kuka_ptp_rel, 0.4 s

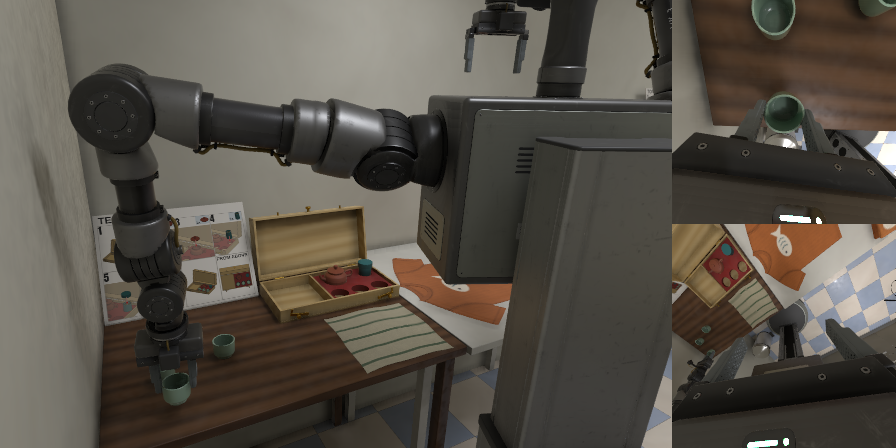R joints 167 -5 -147 82 -24 83 -171, 453 -64 672, 0 0 -100, 0 -100 0, 110. L joints 37 108 -117 113 -1 -9 95, 98 631 78, 17 4 -99, 22 -98 0, 50. Torso joints 820. Base. Camera -597 385 619, 95 -7 -31, -7 -100 2

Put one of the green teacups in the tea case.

R: PTP_REL {A1 -0.18, A2 -0.16, A3 -0.06, A4 -0.27, A5 0.03, A6 0.09, A7 -0.01}
L: PTP_REL {A1 -0.21, A2 -1.17, A3 5.40, A4 3.94, A5 -5.09, A6 -3.70, A7 -2.91}
L: GRIP(40.6)
